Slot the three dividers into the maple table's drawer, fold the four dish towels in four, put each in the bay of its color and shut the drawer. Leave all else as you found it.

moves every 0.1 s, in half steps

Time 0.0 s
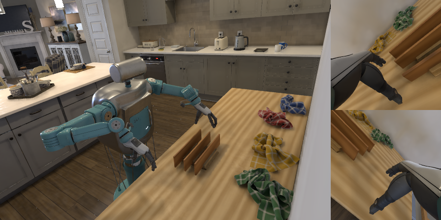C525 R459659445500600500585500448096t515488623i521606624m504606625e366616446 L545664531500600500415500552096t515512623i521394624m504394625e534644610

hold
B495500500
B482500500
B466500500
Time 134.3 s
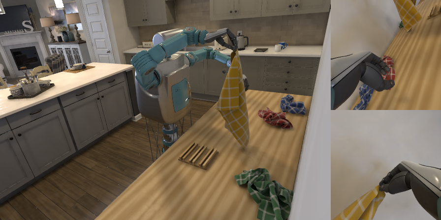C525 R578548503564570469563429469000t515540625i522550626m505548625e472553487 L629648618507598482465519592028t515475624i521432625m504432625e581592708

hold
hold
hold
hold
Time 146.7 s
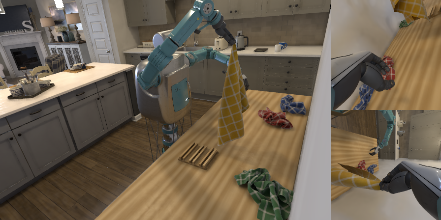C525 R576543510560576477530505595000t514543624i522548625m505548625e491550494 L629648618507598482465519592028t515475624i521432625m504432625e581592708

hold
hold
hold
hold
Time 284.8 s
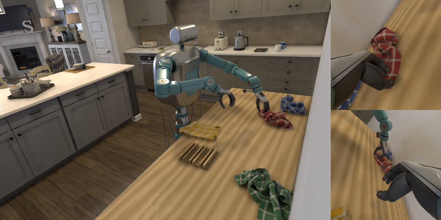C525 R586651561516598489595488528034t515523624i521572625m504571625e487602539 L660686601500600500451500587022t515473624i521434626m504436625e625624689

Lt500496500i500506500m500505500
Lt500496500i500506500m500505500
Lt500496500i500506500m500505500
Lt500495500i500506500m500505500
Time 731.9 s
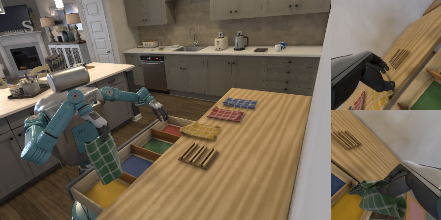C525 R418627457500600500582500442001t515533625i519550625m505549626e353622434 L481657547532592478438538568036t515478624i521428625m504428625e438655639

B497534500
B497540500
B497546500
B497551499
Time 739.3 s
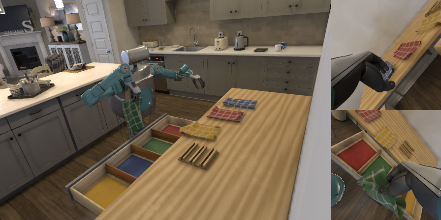C525 R433633582470593521576537446001t515533625i519550625m505549626e372613556 L559657675532592477438538569036t515478624i521428625m504428625e517655767

R491502508503500504500
hold
hold
R500500500
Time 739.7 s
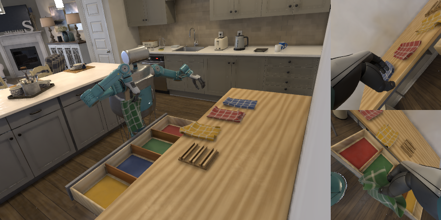C525 R432633584468592522575539447001t515533625i519550625m505549626e372613556 L559657675532592477438538569036t515478624i521428625m504428625e517655767

hold
hold
hold
hold
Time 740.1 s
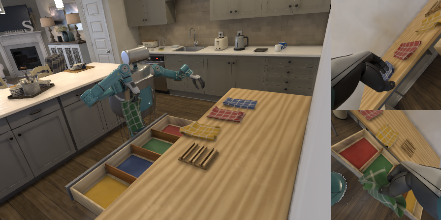C525 R432633584468592522575539447001t515533625i519550625m505549626e371613556 L559657675532592477438538569036t515478624i521428625m504428625e517655767

hold
hold
hold
hold
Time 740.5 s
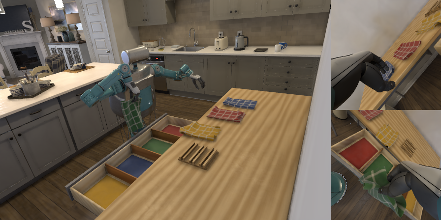C525 R432633584468592522575539447001t515533625i519550625m505549626e371613556 L559657675532592477438538569036t515478624i521428625m504428625e517655767

hold
hold
hold
hold
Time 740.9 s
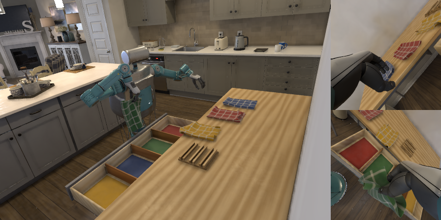C525 R432633584468592522575539447001t515533625i519550625m505549626e371613556 L559657675532592477438538569036t515478624i521428625m504428625e517655767

hold
hold
hold
hold
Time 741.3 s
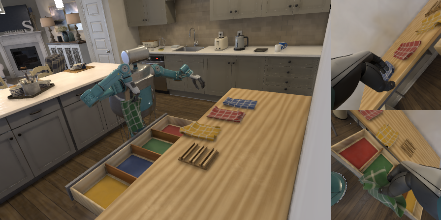C525 R432633584468592522575539447001t515533625i519550625m505549626e371613556 L559657675532592477438538569036t515478624i521428625m504428625e517655767

hold
hold
R496502503502500502500
R493506505
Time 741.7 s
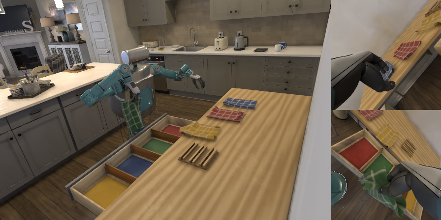C525 R432634584468592523575539447001t515533625i519550625m505549626e371613556 L559657675532592477438538569036t515478624i521428625m504428625e517655767

R487514509503500504500
R485520509503500506500
R489526506
R494530503503500504500
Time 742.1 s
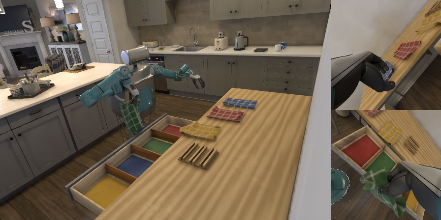C525 R429638586465591524574542448001t515533625i519550625m505549626e369614556 L559657675532592477438538569036t515478624i521428625m504428625e517655767

R502532500
R509532494500500500500
R514532489498500498500
R518530488497500496500
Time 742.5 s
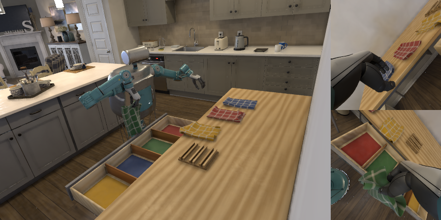C525 R431645584465590525574543448001t515533625i519550625m505549626e368616557 L559657675532592477438538569036t515478624i521428625m504428625e517655767

R520528486497500496500
R521526484497500496500
R523526483497500494500
R523526483
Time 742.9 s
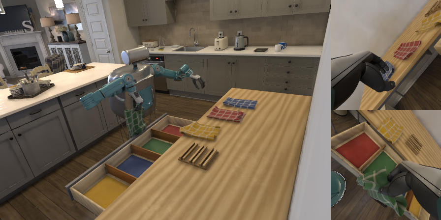C525 R435650582467591523575540447001t515533625i519550625m505549626e368618556 L559657675532592477438538569036t515478624i521428625m504428625e517655767

R524528485497500496500
R524530485497500496500
R522530486497500496500
R520530486497500494500
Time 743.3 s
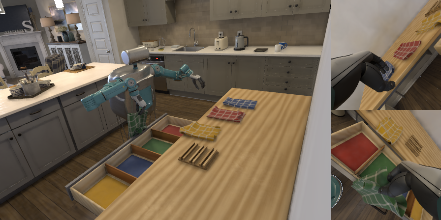C525 R440657578469593521576537446001t515533625i519550625m505549626e370620556 L559657675532592477438538569036t515478624i521428625m504428625e517655767

R520530486
R519530484497500496500
R520530486497500496500
R520532486497500494500
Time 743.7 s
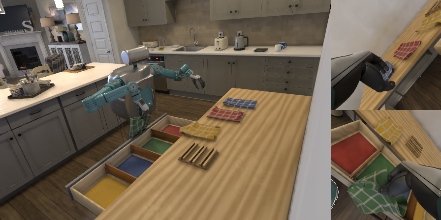C525 R445663574472594520577534446001t515533625i519550625m505549626e371622555 L559657675532592477438538569036t515478624i521428625m504428625e517655767

R518532488497500494500
R518532488497500494500e502502500
R518532488497500494500
R518532488497500494500
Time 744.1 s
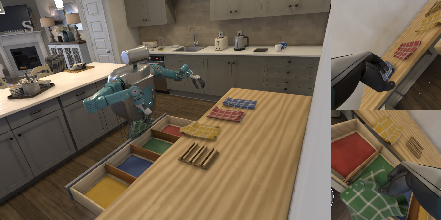C525 R449670572475595518578530445001t515533625i519550625m505549626e372623555 L559657675532592477438538569036t515478624i521428625m504428625e517654767

R516534489497500496500
R516534487497500496500
R518532488497500494500
R516528489
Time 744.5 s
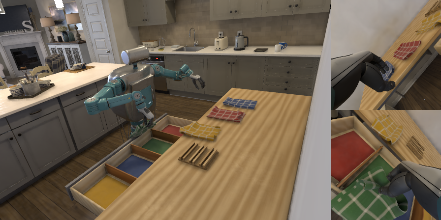C525 R453678569478596516579527445001t515533625i519550625m505549626e373626555 L559657675532592477438538569036t515478624i521428625m504428625e517655767

R511522492497500496500
R507514495
hold
hold
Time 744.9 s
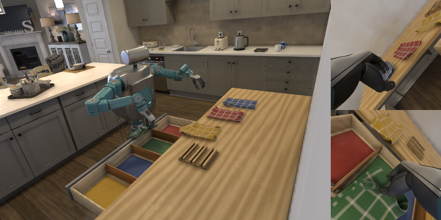C525 R454681568480597514579525444001t515533625i519550625m505549626e374627555 L559657675532592477438538569036t515478624i521428625m504428625e517655767

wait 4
R502504500
R506510497
R509518492
R512524488
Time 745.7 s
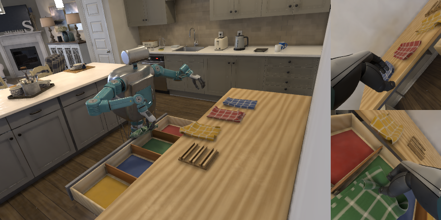C525 R455683567480597515579525444001t515533625i519550625m505549626e375628555 L559657675532592477438538569036t515478624i521428625m504428625e517655767

R513528485
R516530487
R516532487
R515530485
